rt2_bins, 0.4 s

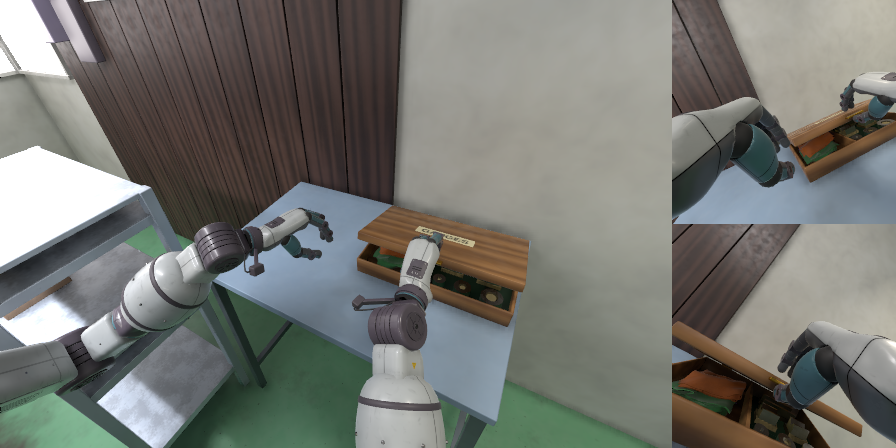R 864 -169 1000, 80 0 -60, 60 0 80, 23, tips 21 36 154, 30 79 155, 6 80 154. L 758 74 1028, 50 -32 -81, -83 10 -55, 27, tips 21 -34 153, 30 -81 154, 6 -82 154. Base. Camera 289 -304 1554, 65 45 -61, 52 -85 -8

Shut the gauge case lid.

0 123 128 111 128 122 128 212 128 128 128 128 128 128 128 128 128 128 128 128 128 128 128 198 128 128 128 128 128 128 128 128 128 128 128 128
